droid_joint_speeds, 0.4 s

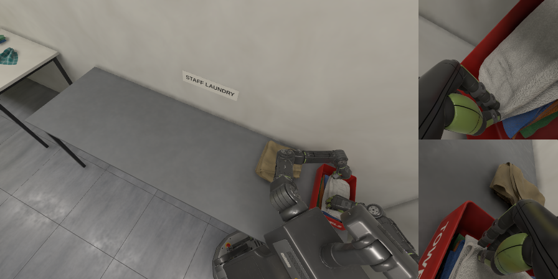R joints 80 9 -102 74 125 -52 -80, 422 107 99, 6 15 -99, -58 81 9, 0, tips 13 36 125, 20 51 125, 1 51 127, -12 47 122, -27 49 110. L joints 53 40 -49 78 67 -64 -28, 592 234 102, 7 14 -99, -64 77 6, 0, tips 15 -35 125, 21 -49 125, 7 -49 126, -12 -47 122, -28 -49 110. Torso joints 464. Base. Camera -389 146 1215, 28 48 -83, 91 -42 7

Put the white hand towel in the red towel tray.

[-0.12, -0.06, 0.04, -0.08, 0.03, 0.01, -0.04, 1.00, 0.000, 0.000, 0.000, 0.000, 0.000, 0.000, 0.000, 0.000, 0.000, 0.000, 0.000, 0.000, 0.000, 0.000, 0.000, -0.04, 0.05, -0.02, -0.01, 0.02, -0.04, -0.03, 1.00, 0.000, 0.000, 0.000, 0.000, 0.000, 0.000, 0.000, 0.000, 0.000, 0.000, 0.000, 0.000, 0.000, 0.000, 0.000, 0.000, 0.000, 0.000, 0.000]
